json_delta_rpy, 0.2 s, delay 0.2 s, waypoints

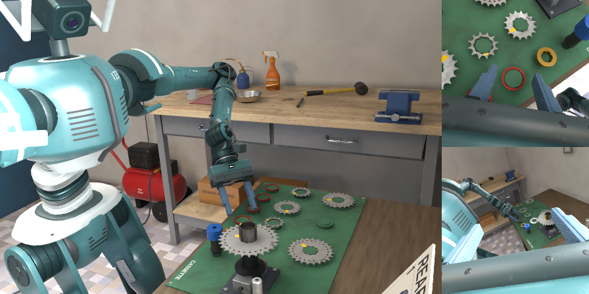R 266 -289 389, 32 93 -19, 94 -34 -6, 110. L 368 177 43, 50 -45 -74, -67 -74 0, 56. Base. Camera 792 -633 536, -47 82 -33, 88 48 -7

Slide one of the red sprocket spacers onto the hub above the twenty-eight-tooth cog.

{"right": {"position": {"x": 0.3, "y": 0.0, "z": 0.0}}, "left": {"position": {"x": 3.5, "y": -4.2, "z": -17.9}, "rotation": {"roll": -0.1, "pitch": 0.1, "yaw": 0.5}}, "base": {"forward": -0.6, "left": 0.3, "turn_left": 0.0}}
